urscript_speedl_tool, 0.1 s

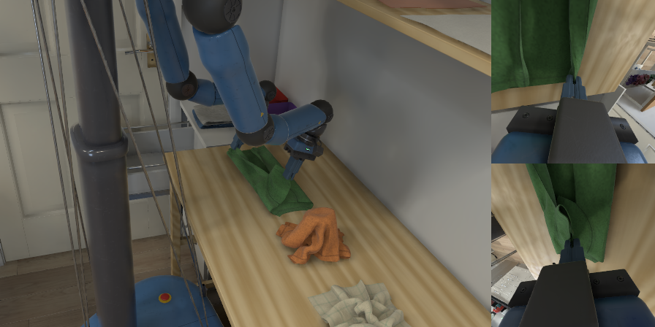R 196 810 1264, -33 93 -16, 84 37 39, 4. L 26 842 1483, -41 89 -19, -81 -45 -37, 4. Base. Camera 1665, 4 52 85, 100 -7 0

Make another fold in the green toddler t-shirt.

speedl(in_tool([0.002, 0.069, 0.054, 0.28, -0.05, -0.01]), a=5) # right
rq_move(241) # right
speedl(in_tool([0.003, -0.026, 0.020, -0.29, -0.01, -0.01]), a=5) # left
rq_move(241) # left
set_base([0.000, 0.000, 0.00])
